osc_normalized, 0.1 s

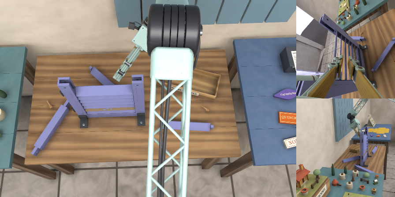R 783 -13 315, -38 68 -63, 68 -26 -69, 20. Camera 215 -14 1428, 36 -8 -93, -22 -98 0

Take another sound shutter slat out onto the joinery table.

[-0.049, 0.032, 0.037, 0.000, 0.000, 0.068, 0.77]
